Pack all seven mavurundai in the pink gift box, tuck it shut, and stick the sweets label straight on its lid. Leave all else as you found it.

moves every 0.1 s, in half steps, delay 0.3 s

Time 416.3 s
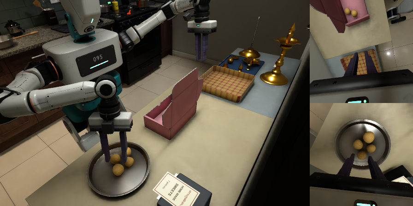C537 R460637349498597474600500493049e387577354 L553600464506599486435515575023e520557539

R501556483
R501554483
R501536489500500500497
R500520496
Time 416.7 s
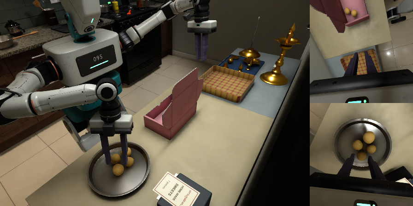C537 R460643347498597474600500493049e387579353 L553600464506599486435515575023e520557539

hold
R500502500
R500500500500500500497
hold
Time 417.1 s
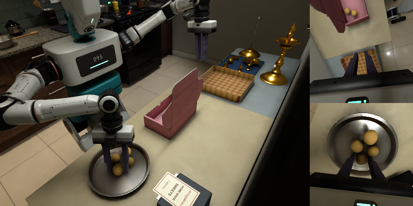C537 R460649346498597474600500493046e387582353 L553600464506599486435515575023e520557539

R500500500500500500497
hold
R500500500500500500497
hold
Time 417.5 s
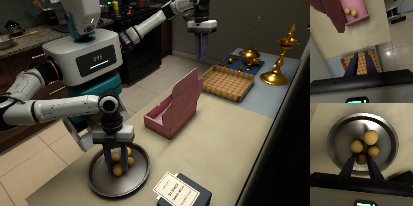C537 R460649346498597474600500493040e387582353 L553600464506599486435515575023e520557539

R500500500500500500497
hold
R501492503
R503456512
R505420527500498500500
R518414546500490500500
R533432562500482500500e534458518
